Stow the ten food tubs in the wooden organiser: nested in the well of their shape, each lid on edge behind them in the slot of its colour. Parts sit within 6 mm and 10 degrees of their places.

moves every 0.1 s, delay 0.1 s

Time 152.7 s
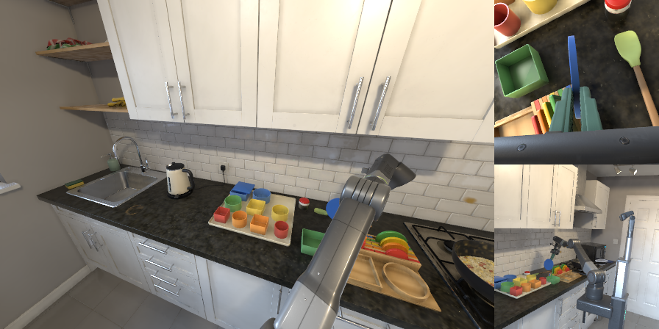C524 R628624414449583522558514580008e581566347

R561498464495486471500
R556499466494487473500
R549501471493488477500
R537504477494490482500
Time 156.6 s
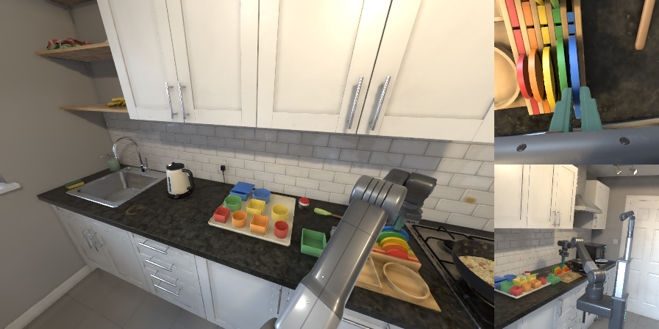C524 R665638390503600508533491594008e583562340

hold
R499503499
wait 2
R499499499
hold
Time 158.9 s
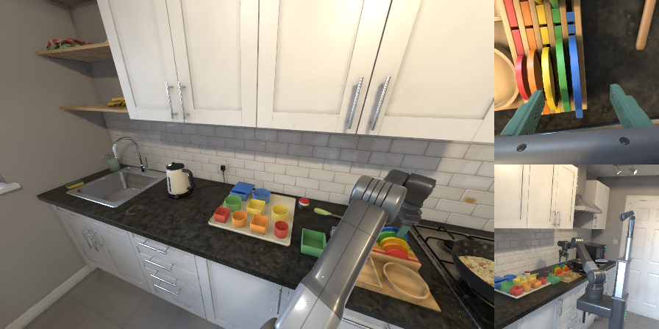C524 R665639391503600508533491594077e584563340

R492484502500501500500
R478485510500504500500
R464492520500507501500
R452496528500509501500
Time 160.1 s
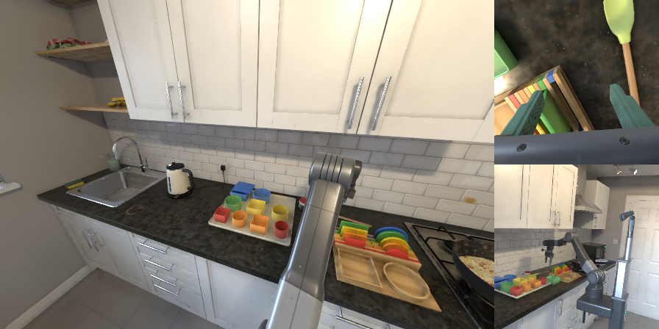C524 R613635423501600508566493575077e556549350

R444501535500512502500
R444501535500513502500
R444500535501513502500
R444499534501512502500
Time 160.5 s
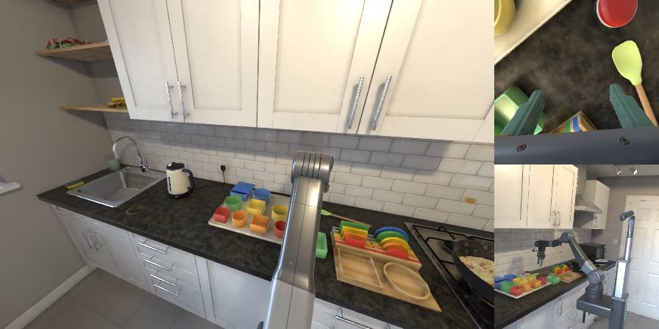C524 R589636438500600508579495561077e545549356

R444500534500512502500
R444501535500512502500
R444500535501512502500
R444499534501512501500
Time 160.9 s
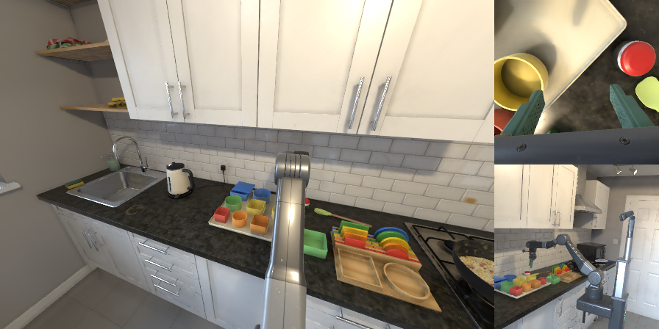C524 R566636453500600508589497546077e534554364

R444500534500512501500
R444501535500511502500
R446501534501511502500
R451502530501510502500
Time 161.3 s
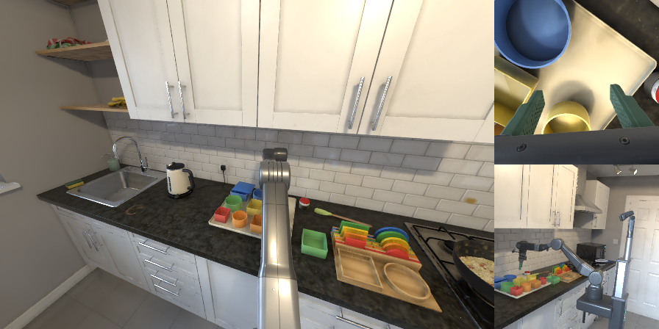C524 R542636468499600508595498530077e522563373

R458503525501508502500
R470505518500506501500
R481506512500504501500
R491504505
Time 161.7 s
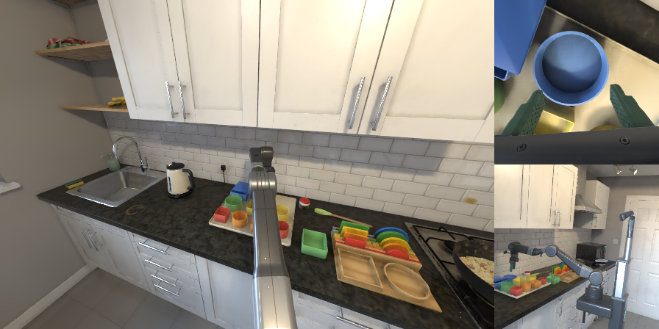C524 R526638478499600508598499519077e514577381

hold
hold
hold
hold
hold
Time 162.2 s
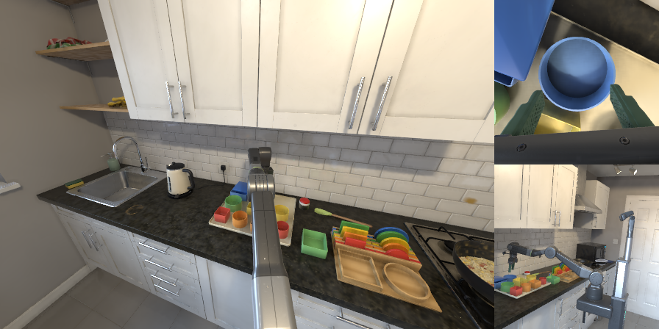C524 R525639479498600509598500518077e512581382

hold
R502499498
hold
R502499498
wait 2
R500511501
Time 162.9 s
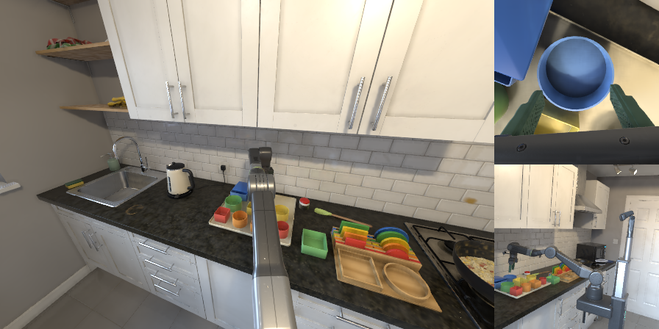C524 R525639479498600509598500518077e513580382

R499524503
R499533503
R499532502
R500527500
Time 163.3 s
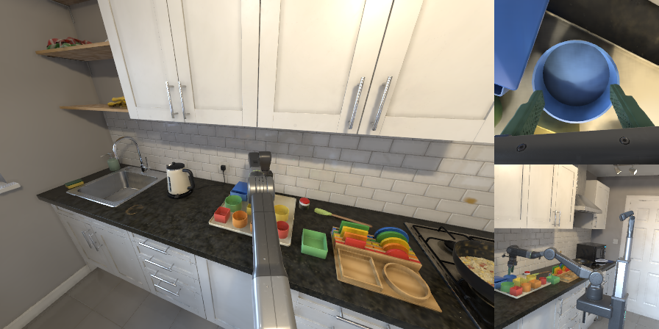C524 R525648480498600508598500518077e513584383

R500521499
R500511499
hold
hold
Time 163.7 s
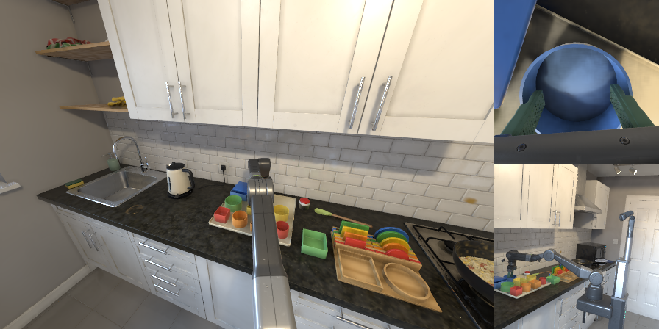C524 R525657481498600508598500518077e512587384

hold
R501499498
R501499498500500500516
hold
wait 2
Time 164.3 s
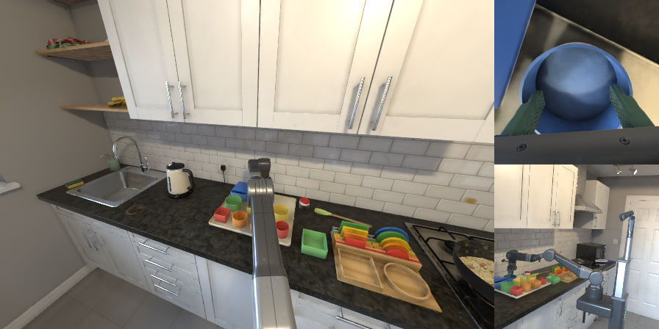C524 R525657481498600508598500518077e512587384

hold
hold
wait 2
R500490499
R501479498
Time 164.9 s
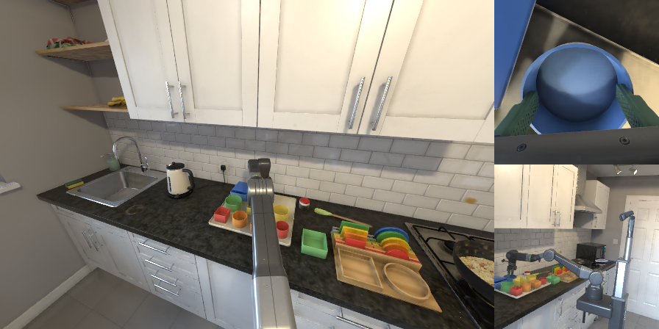C524 R525657481498600508598500518091e512587384

R503468495
R507463490500501500500
R514460480500502500500
R522462469500503500500
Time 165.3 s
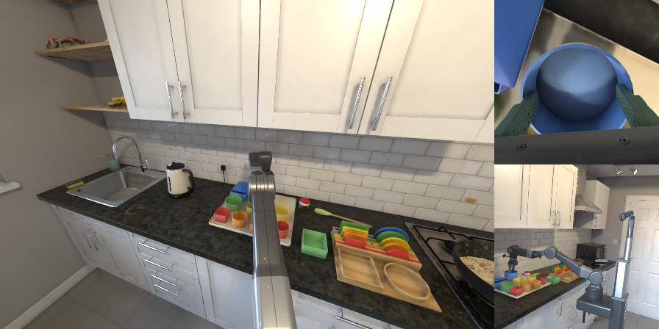C524 R526644478499600509598500518091e513581382

R530468459501504500500
R534476454500504500500
R537482450500504500500
R539487449500505500500
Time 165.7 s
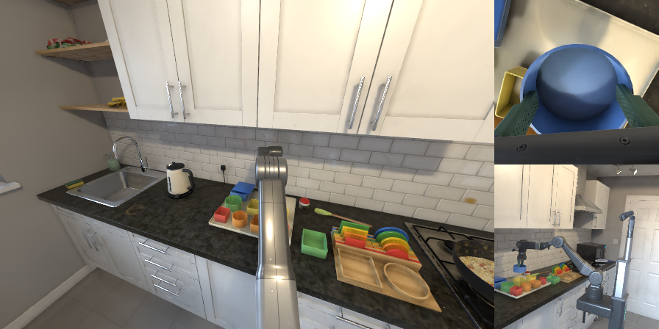C524 R539632462499600509599500512091e519558369

R541491448499505500500
R541493448499505500500
R541495448500505500500
R542496448500505500500
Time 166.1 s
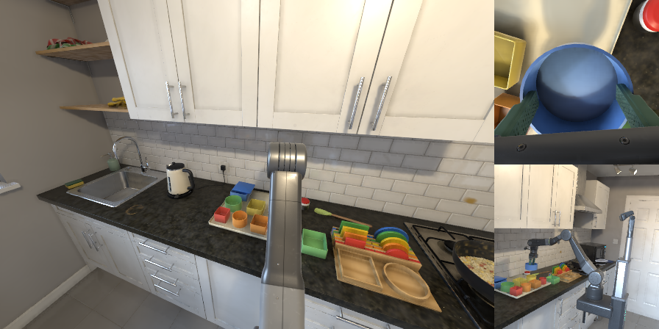C524 R556629440499600509600500505091e526542353

R543497449499505500500
R543498450499506500500
R542499450500506499500
R543499450500505499500
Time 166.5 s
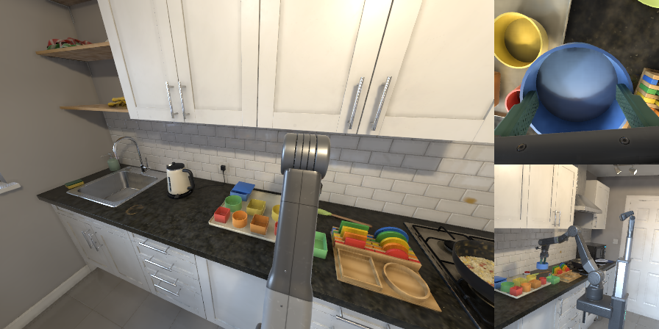C524 R574628419500600509600500497091e533533340

R544500451499505500500
R544501452499506500500
R545502452500506500500
R545501452500505499500
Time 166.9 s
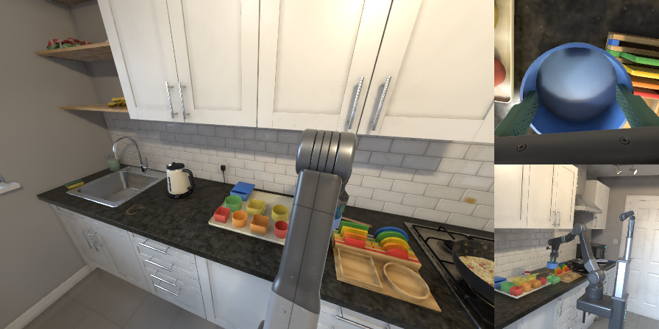C524 R593628398501600509599500489091e539528330

R546502453499505499500
R546503455499506500500
R548505456500506500500
R549506456500505499500
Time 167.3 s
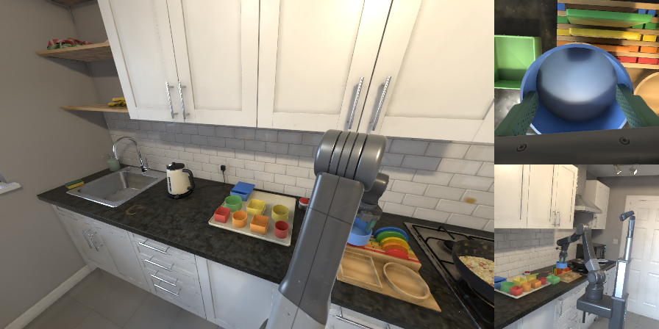C524 R613630379501600509598501481091e547527323

R549508458500505499500
R549511460500505499500
R549516463499505500500
R548521466499505500500
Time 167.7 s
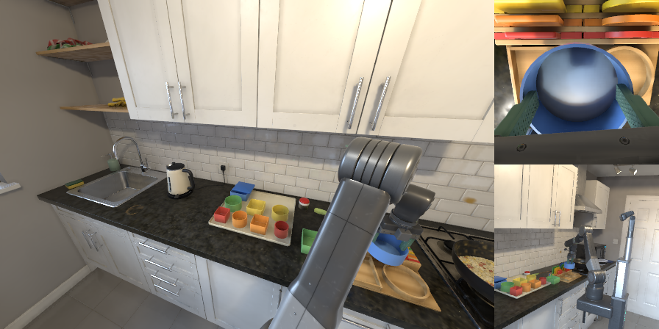C524 R635634362502600509596500474091e559531319

R541529474500505499500
R531533483500504499500
R517531491
R507526496500501499500
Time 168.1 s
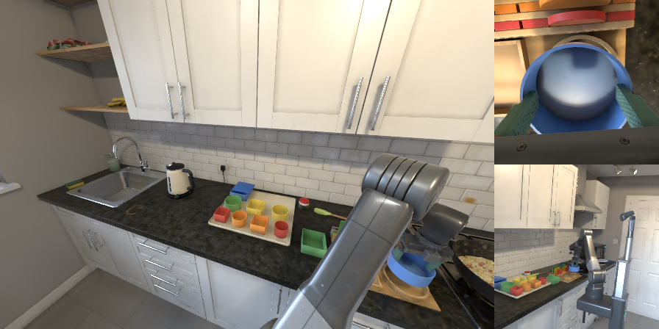C524 R651647352502600509595501468091e573539320

R501514499
hold
hold
hold
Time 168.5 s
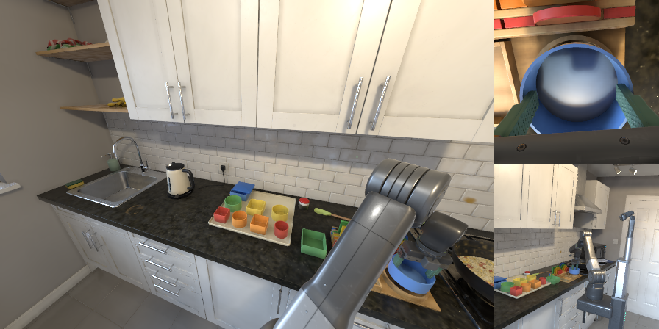C524 R652653352503600509594500467091e577543321

hold
hold
R498499500
R497499500
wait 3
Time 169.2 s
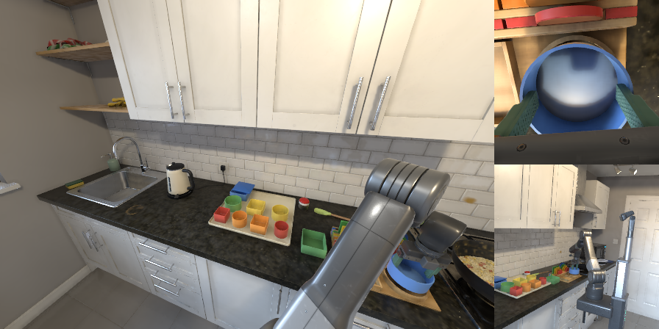C524 R651653352503600509594500467091e576542321

hold
R499502500
R499504500
R498505500
R498505499
R499505499
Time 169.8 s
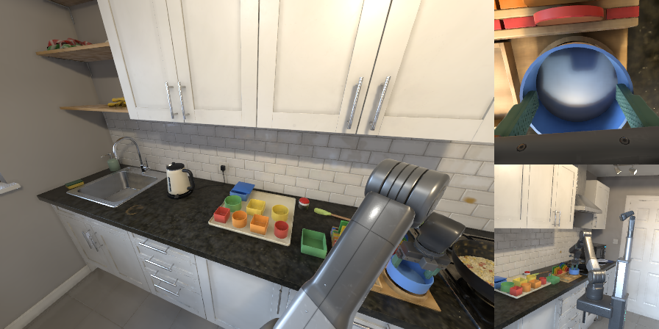C524 R651654352503600509594500467091e577543321

R499505499
R499505499
R499504499
R499504500
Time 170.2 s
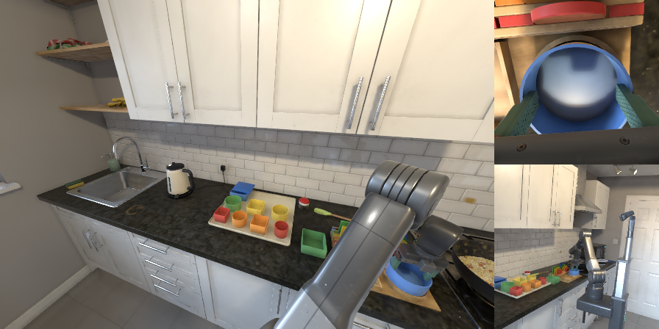C524 R651657352503600509594500467091e578544322

R499504500
R499505499
R499505499
R499505499
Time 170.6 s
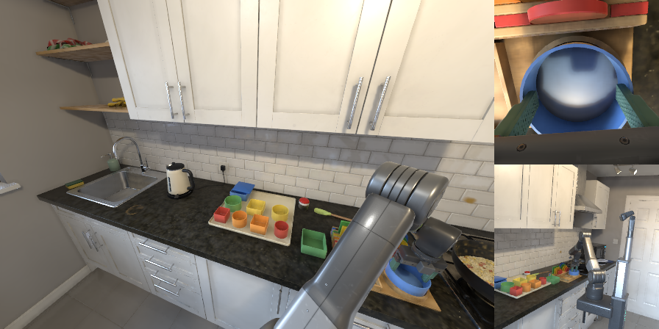C524 R651659352503600509594500467091e579545322

R498504500
hold
R499500499
hold
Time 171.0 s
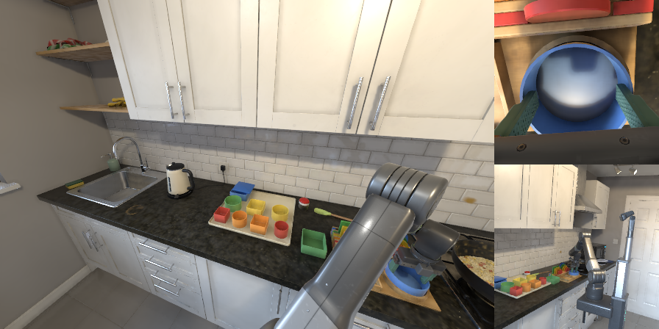C524 R651662352503600509594500467091e580546323

R499499499
R499499500500500500490
R498499500500500500490
R499499499500500499490
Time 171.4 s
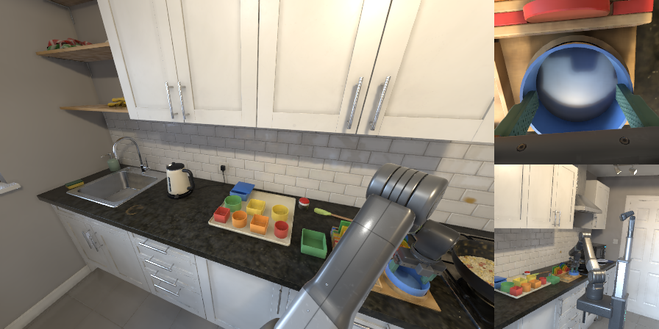C524 R651662352503600509594500467090e580546323

R499499499500500499460
R499499499500500500460
R498499499500500500460
hold
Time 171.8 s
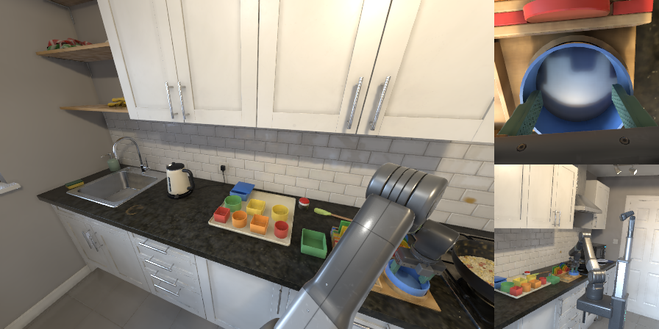C524 R651662352503600509594500467081e580546323

R499499500500500500460
R499499500500500500466
hold
hold
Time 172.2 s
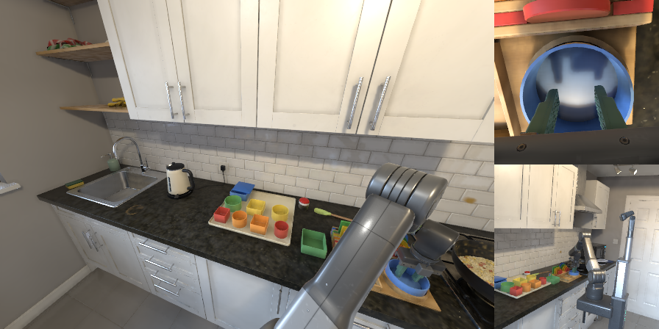C524 R651662352503600508594500467033e580546323

hold
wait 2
R499489499
R496478501
R483474507
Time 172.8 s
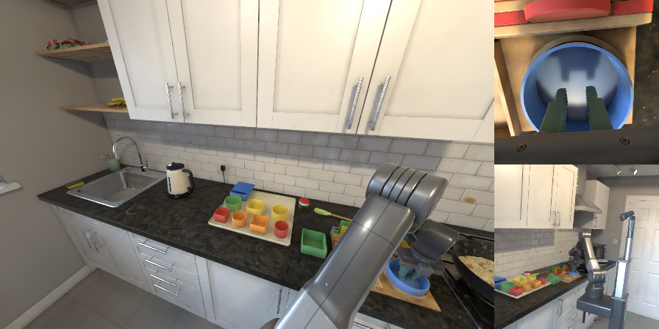C524 R651660352503600508594500467022e579545323

R467476514
R452481524501500503500
R444486532502500506500
R441490538502500509500
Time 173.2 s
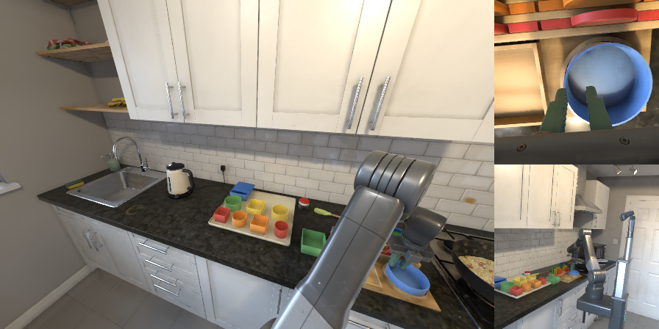C524 R639651358502600509594501467022e569538323

R440492540502499512500
R441492542503499513500
R442492544504499514500
R443492545504500515500
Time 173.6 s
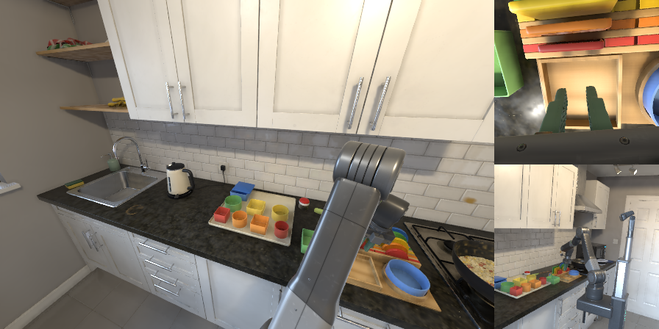C524 R615647375487598512593516468022e559534327

R444493546504500515500
R445493547504499516500
R445492548504499516500
R446493549504499516500
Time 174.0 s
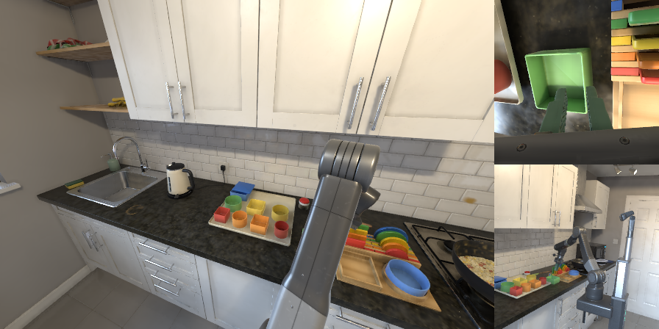C524 R591644394467593517588537470022e554535334

R447492550504499517500
R448493551504500517500
R449493552505500517500
R450493552505499517500
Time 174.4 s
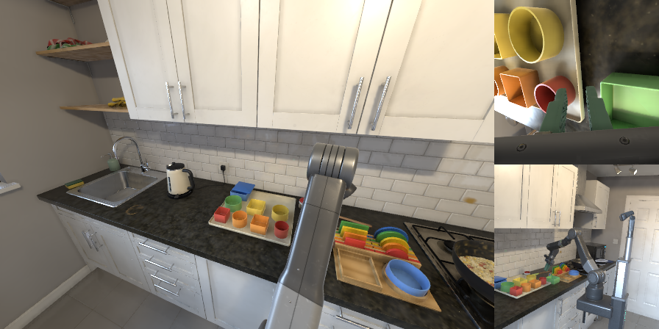C524 R569641415446582520577557473022e550541343

R452493552504499517500
R453493554504500516500
R453493555504500516500
R454493555505500516500
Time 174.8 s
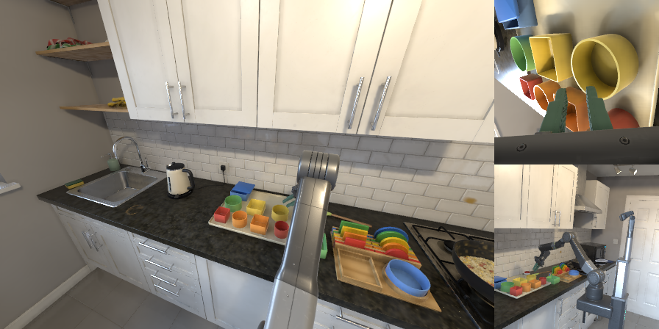C524 R549639438429566524562575477022e548550355

R456494555505500516500
R458495556504500516500
R459497556504500515500
R463499552504500513500
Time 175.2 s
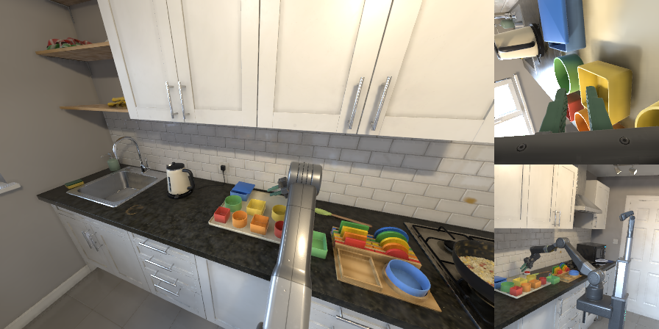C524 R530636461416547526544588482022e545565369

R469501545503500512500
R476504534503501509500
R483507523502501505500
R491504511
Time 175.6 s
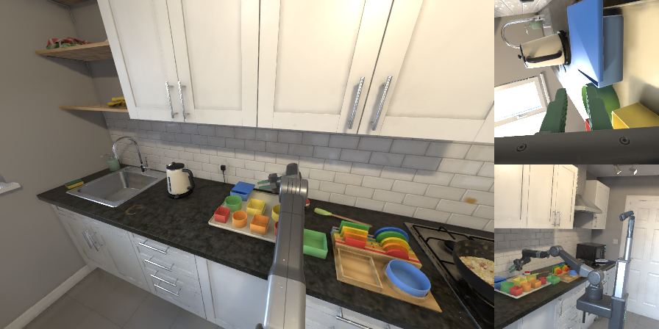C524 R516637480409532527529595485022e542584380

R498502503
hold
hold
hold
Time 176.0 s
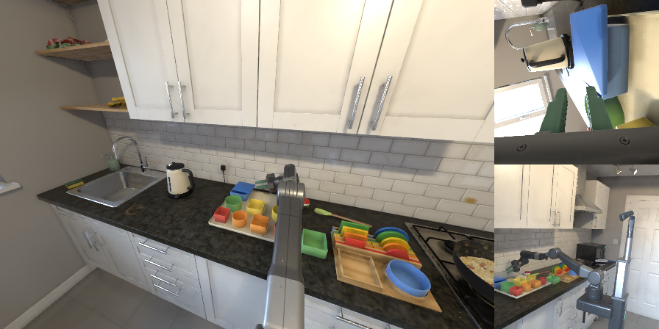C524 R514638483409530527528595486022e541588382

hold
hold
R501500499
hold
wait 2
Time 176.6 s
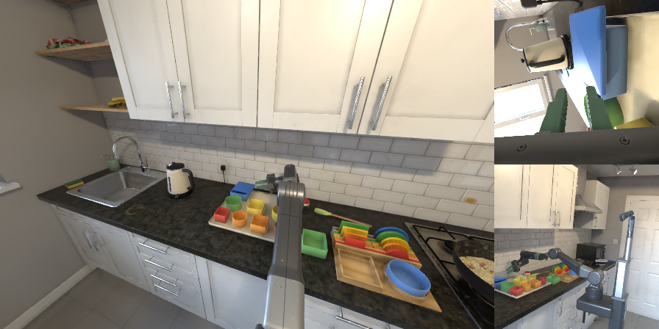C524 R514639483409530528527595486022e541588382

R498509500
R496519502
R492523504500501501500
R489519505
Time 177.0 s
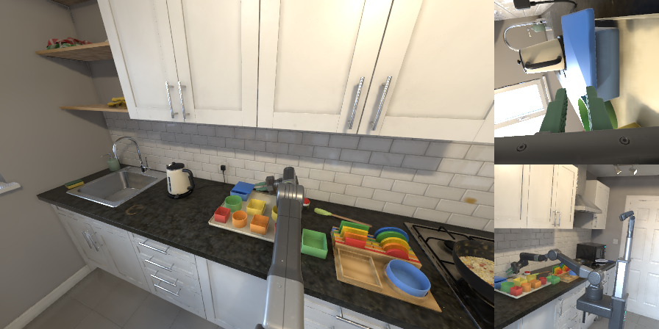C524 R513644484409530528527595486022e541591383

R488515504
R488510504
R488507503
R489504502
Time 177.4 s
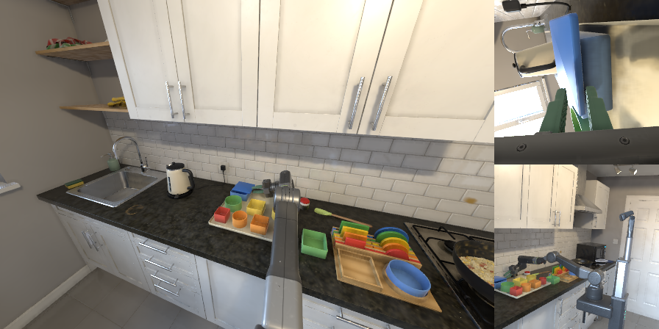C524 R508650486409530528527595486022e539596385

R491502502
R493501501
R496501500
hold
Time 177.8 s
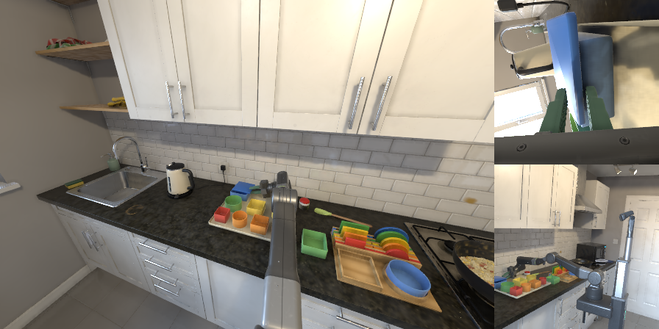C524 R505652488409530528527595486022e537598386

R500499499
hold
hold
hold
R500499499500500500478
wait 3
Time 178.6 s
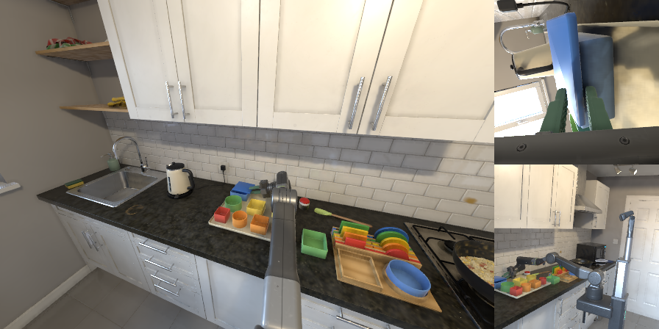C524 R505652488409530528527595486013e536598386

R500501498
hold
hold
hold
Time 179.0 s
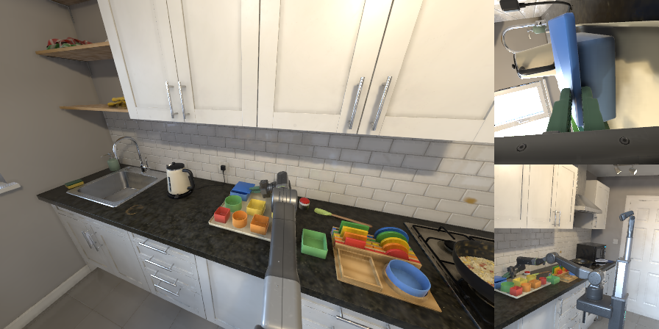C524 R505651488409528529526596487011e536598386

R499494499500500499500
R498486500500500500500
R497482500
R497481501
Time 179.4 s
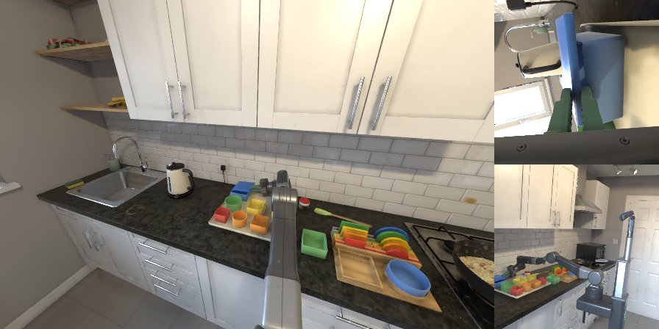C524 R504648488408527529525596488010e536597385

R496481501
R496482500
R497486499
R499493499
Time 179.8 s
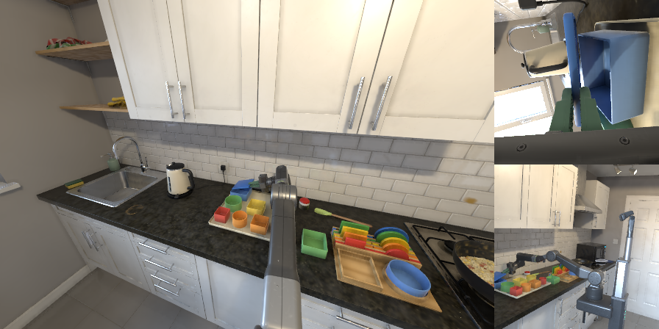C524 R503640489409529529526596487008e535593384

hold
hold
R504491496
R509483492
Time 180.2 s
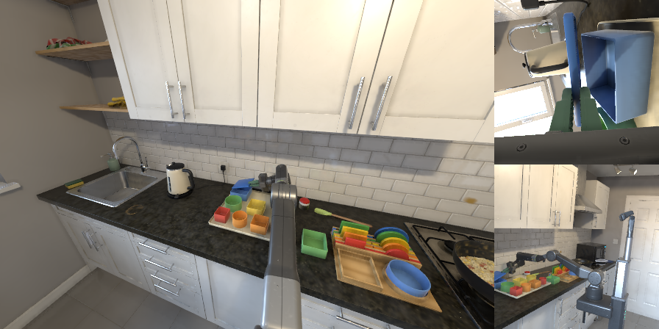C524 R503640489409529529526596487008e535592384

R521479484
R532480477502498499500
R543481470507495496500
R550483465513492493500
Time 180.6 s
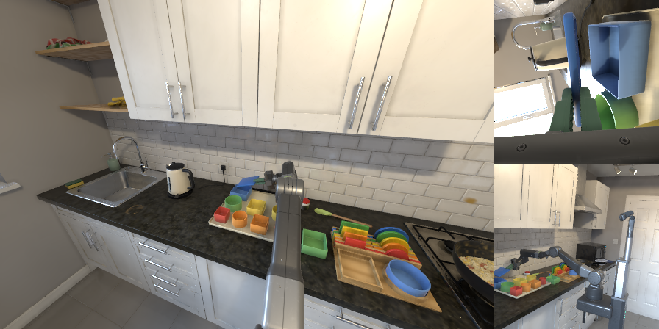C524 R513632482408529528527596489008e539583380

R553486462516489491500
R554488461517488489500
R555490462518487487500
R555490462518487486500
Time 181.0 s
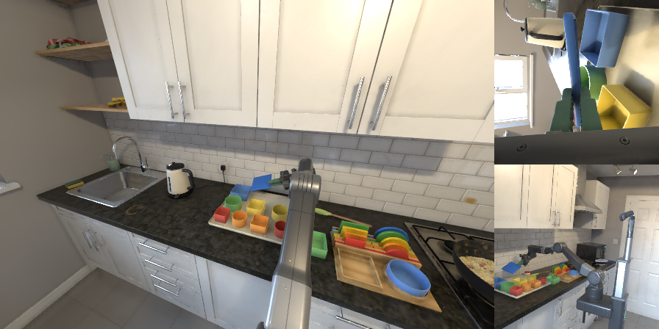C524 R535626466409536522540590516008e549574373

R555492462517487484500
R555492461517487483500
R556494461516487481500
R557495462515487480500
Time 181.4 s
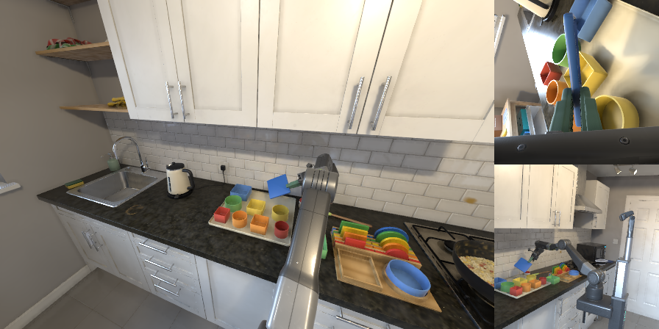C524 R559623451416551517553572546008e558568365

R557495462513487478500
R557496462512487477500
R557496462510486477500
R558498462509486476500
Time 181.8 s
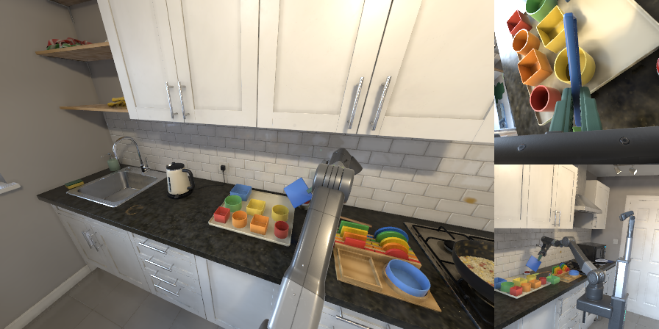C524 R584621435432572515560543568008e563560357

R559498462507485476500
R559499461505485476500
R559501462503484476500
R559502463502484476500
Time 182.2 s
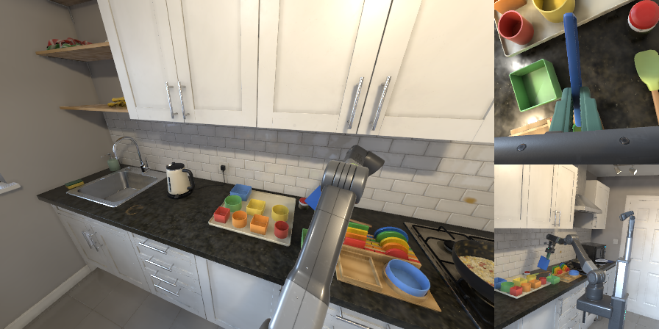C524 R609621419457590510553516583008e566555350

R554504466501485478500
R547507469500486481500
R536510477499489486500
R524510484499492490500
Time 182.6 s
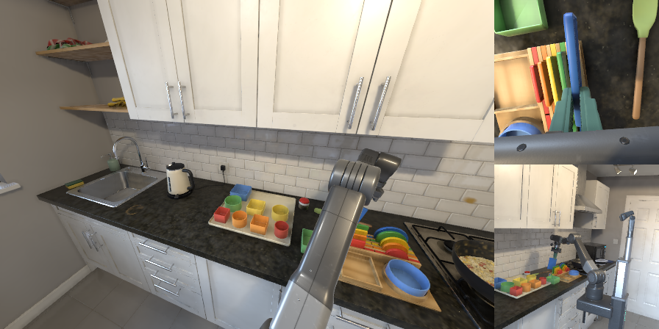C524 R630623405482598505537502593008e569552345

R512507492
hold
R499500499500500499500
hold
